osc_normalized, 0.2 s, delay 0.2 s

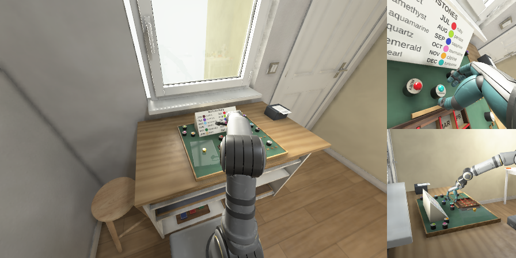R 515 -247 64, 2 -3 -100, 70 -71 3, 37, tips 12 14 104, 18 64 105, 3 64 105. Base. Camera 22 134 569, 75 -22 -63, -28 -96 0

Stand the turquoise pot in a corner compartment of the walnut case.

[0.000, 0.004, 0.000, 0.000, 0.000, 0.000, 0.08, 0.000, 0.000, 0.000, 0.000, 0.000, 0.000, 0.000, 0.000, 0.000, 0.000, 0.000, 0.000]
